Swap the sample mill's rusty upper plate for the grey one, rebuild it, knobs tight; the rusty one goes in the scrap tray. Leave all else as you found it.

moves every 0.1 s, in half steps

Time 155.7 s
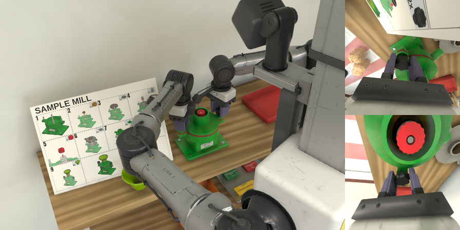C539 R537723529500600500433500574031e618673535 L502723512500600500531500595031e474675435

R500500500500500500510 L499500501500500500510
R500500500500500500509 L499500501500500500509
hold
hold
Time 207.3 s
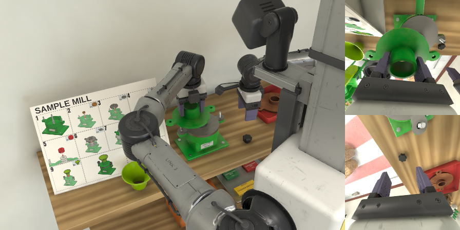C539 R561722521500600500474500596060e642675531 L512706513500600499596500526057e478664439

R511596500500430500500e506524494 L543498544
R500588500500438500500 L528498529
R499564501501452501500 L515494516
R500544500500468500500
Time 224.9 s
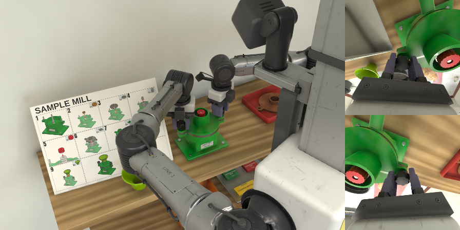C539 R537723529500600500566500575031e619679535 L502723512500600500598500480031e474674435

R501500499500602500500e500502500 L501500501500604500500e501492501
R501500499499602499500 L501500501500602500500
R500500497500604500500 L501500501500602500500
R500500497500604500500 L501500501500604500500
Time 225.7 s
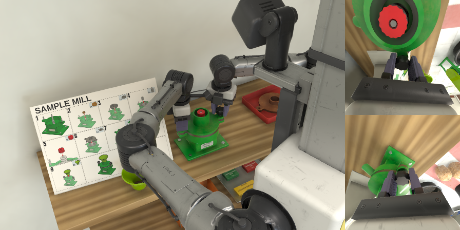C539 R537723529500600500593500463031e619681534 L502723512500600500514500401031e474673435

hold
R499500499500500500510 L503500500500500500510
R499500499500500500509 L503500500500500500509
hold
hold
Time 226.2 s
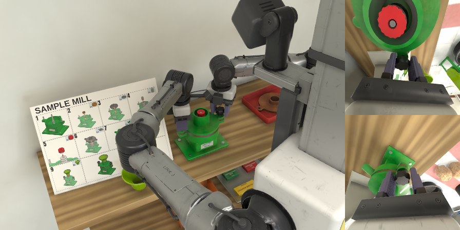C539 R537723529500600500593500463041e619681534 L502723512500600500513500401031e474673435

hold
hold
R500500500500492500500 L500498500500492500500
R500500500500456500500 L500498500500456500500
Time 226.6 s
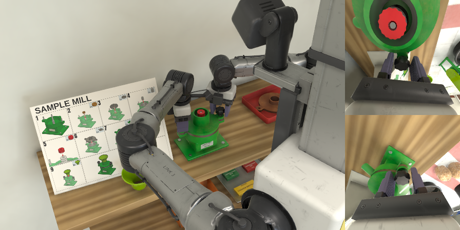C539 R537723529500600500594500465040e618681534 L502723512500600500516500401040e474673435

R501500501500420500500e501490501 L500500500500418500500e499498499
R501500501500402500500 L500502500500400500500
R500500503500398500500 L499500501500398500500
R500500500499396499500 L499500501500398500500
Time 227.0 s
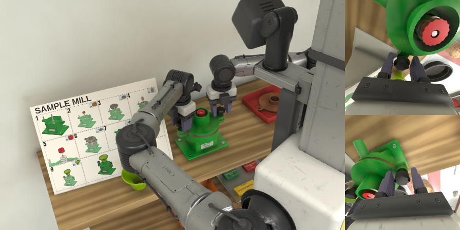C539 R537723529500600500595500531040e619680534 L502723512500600500574500433040e474673435

R500500500500396500500 L500500500500398500500e500500500
R499500501500398500500 L500500500500396500500
R499500501500398500500e499492501 L500500500500396500500
R500500500500398500500 L500502500500398500500
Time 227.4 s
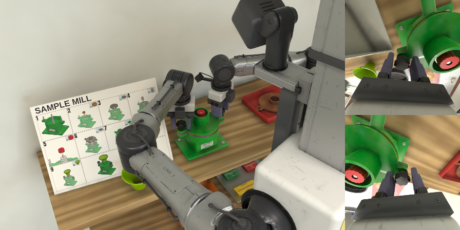C539 R537723529500600500547500588040e618679535 L502723512500600500600500504040e474674435

R500500500500398500500 L501500501500398500500e501500501
R500500500500396500500 L501500501500398500500
R500500500500396500500e499488501 L499498501500398500500
R500500500500398500500 L497500500500398500500
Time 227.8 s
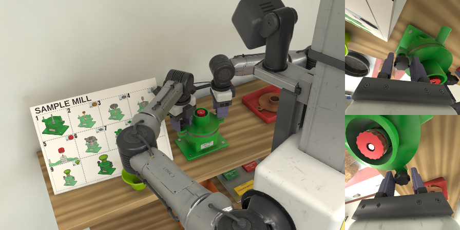C539 R537723529500600500472500596040e619677535 L502723512500600500570500572040e474675435

R500498500500404500500 L500500500500404500500
R500500500500440500500 L500502500500438500500
R500500500500478500500 L500500500
hold
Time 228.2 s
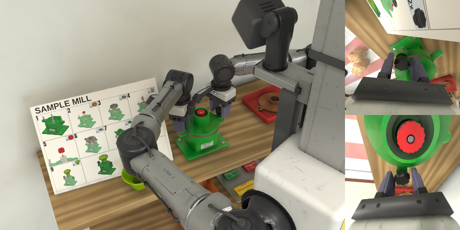C539 R537723529500600500432500574040e618677535 L502723512500600500530500595040e474676435

hold
R500500500500502500460 L500500500500500500460
hold
hold
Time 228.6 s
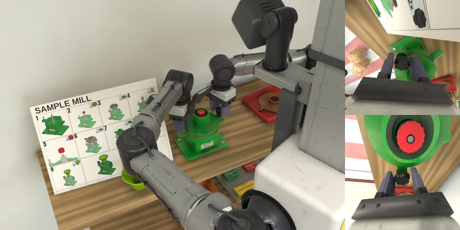C539 R537723529500600500433500574040e618677535 L502723512500600500530500595040e474676435

hold
hold
hold
R500500500500506500500 L500500500500508500500
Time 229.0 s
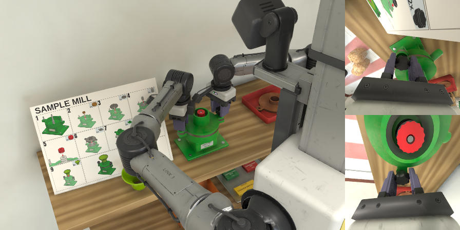C539 R537723529500600500433500574031e618677535 L502723512500600500530500595031e474676435

R500500500500542500500 L500500500500544500500e500488503
R500500500500580500500 L500500500500580500500
R500500500500600500500 L500500500500598500500
R500500500500602500500 L500500500500602500500
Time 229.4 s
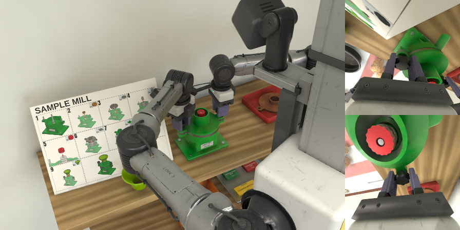C539 R537723529500600500476500597031e619678535 L502723512500600500572500569031e474675435

R500500500500604500500e500500500 L500500500500604500500
R500500500500604500500 L500500500500604500500
R500500500500602500500 L500500500500604500500e499492499
R500500500500602500500 L500500500500602500500
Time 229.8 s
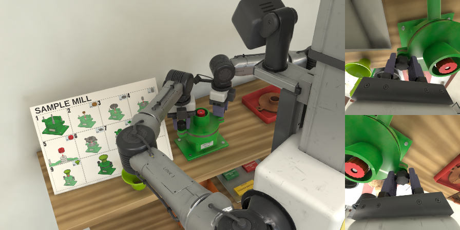C539 R537723529500600500550500586031e619679535 L502723512500600500600500499031e474674435

R500500500500604500500 L500500500500602500500
R500500500500604500500 L500500500500602500500
R500500500500602500500e500502500 L500500500500604500500e499494499
R500500500500602500500 L500500500500604500500
